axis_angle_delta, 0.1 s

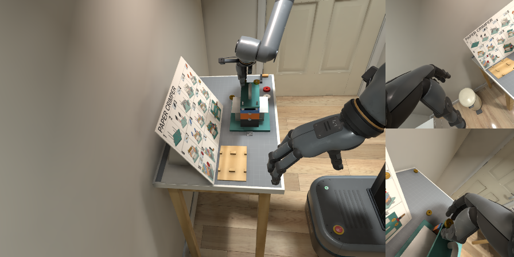R 587 -171 947, -1 1 -100, 0 -100 -1, 31, tips 17 23 124, 26 70 124, 6 71 124, -13 40 65. L 479 428 1158, 0 -1 -100, -100 -1 0, 96, tips 17 13 122, 29 -106 123, 6 -107 125, -18 -107 121. Base. Camera 604 777 1609, 17 -70 -69, -99 -10 -14

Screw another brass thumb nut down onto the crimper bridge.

right position: -0.1 -0.3 0.6; rotation: 0.23 0.03 0.97 25.9; gripper: 3.1; thumb: 0.0 0.0 0.0; index: 0.0 0.1 0.0; middle: 0.0 0.0 0.0; ring: 0.0 0.0 0.1
left position: -0.1 -0.1 0.1; rotation: 0.43 -0.90 0.01 0.2
base: 0.0 0.0 0.0
